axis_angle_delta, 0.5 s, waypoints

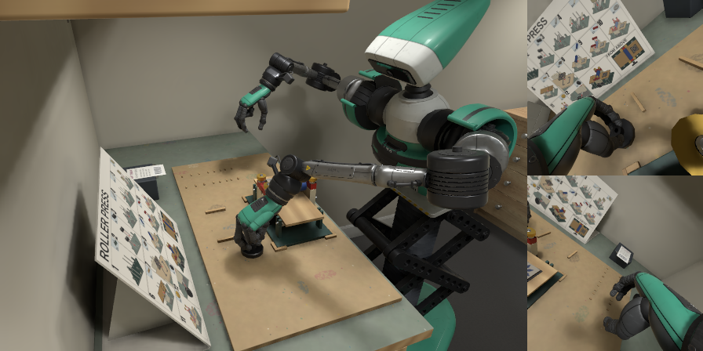R 458 -303 987, 1 4 -100, 100 1 1, 38, tips 15 21 124, 24 74 125, 6 74 125, -10 41 66, -21 39 59. L 599 92 841, -1 0 -100, -100 0 1, 11, tips 15 -34 124, 24 -60 125, 6 -59 125, -10 -42 56, -22 -41 51. Base. Camera 831 767 1415, -32 -82 -47, -93 36 1

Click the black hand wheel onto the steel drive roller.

right position: 3.9 9.5 2.4; rotation: 0.86 -0.37 0.36 38.3; gripper: 7.6; thumb: 0.0 -1.9 0.0; index: 0.0 1.8 0.0; middle: 0.0 1.8 0.0; little: 0.0 0.0 0.0
left position: -0.8 -0.7 6.1; rotation: -0.94 0.24 0.24 17.3; gripper: 0.0; thumb: 0.2 -1.5 -0.5; index: -0.1 0.7 -0.2; middle: 0.0 0.7 -0.3; ring: 0.0 0.0 0.0; little: 0.0 0.0 0.0
base: 0.0 0.0 0.0
